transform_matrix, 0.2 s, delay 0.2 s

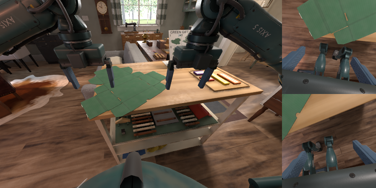R 377 -177 1017, 0 0 -100, 0 -100 0, 110. L 394 136 1023, 0 0 -100, 0 -100 0, 110. Base. Camera 115 -6 1203, 77 -5 -64, -6 -100 0
right matrix: 1.000 0.000 0.000 0.377 0.000 -1.000 0.000 -0.177 0.000 0.000 -1.000 1.017; gripper: 0.110
left matrix: 1.000 0.002 0.001 0.394 0.002 -1.000 0.000 0.136 0.001 0.000 -1.000 1.023; gripper: 0.110
base: 0.000 0.000 0.000

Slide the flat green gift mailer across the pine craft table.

left matrix: 1.000 0.002 0.001 0.394 0.002 -1.000 0.000 0.137 0.001 0.000 -1.000 1.023
base: 0.022 -0.059 0.071
